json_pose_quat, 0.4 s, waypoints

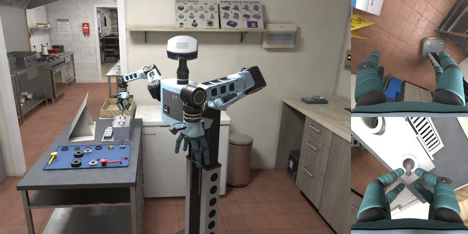R 62 -760 190, 1 1 -100, 39 -92 0, 21, tips 19 -19 131, 19 19 131, -19 19 131, -19 -19 131. L 344 478 368, 0 0 -100, 0 -100 0, 112, tips 19 66 131, 19 -66 131, -19 -66 131, -19 66 131. Base. Camera 916 1228 820, -53 -79 -31, -83 55 1
{"right": {"position": [0.062, -0.760, 0.190], "rotation": [0.001, -0.980, -0.199, -0.007], "gripper": 0.021, "thumb": [0.019, -0.019, 0.131], "index": [0.019, 0.019, 0.131], "middle": [-0.019, 0.019, 0.131], "ring": [-0.019, -0.019, 0.131]}, "left": {"position": [0.344, 0.478, 0.368], "rotation": [0.000, 1.000, 0.000, -0.001], "gripper": 0.112, "thumb": [0.019, 0.066, 0.131], "index": [0.019, -0.066, 0.131], "middle": [-0.019, -0.066, 0.131], "ring": [-0.019, 0.066, 0.131]}, "base": [0.000, 0.000, 0.000]}

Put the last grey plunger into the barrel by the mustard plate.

{"right": {"position": [0.085, -0.718, 0.229], "rotation": [0.002, -0.957, -0.291, -0.007], "gripper": 0.023, "thumb": [0.019, -0.020, 0.131], "ring": [-0.019, -0.020, 0.131]}, "left": {"position": [0.344, 0.477, 0.368]}}
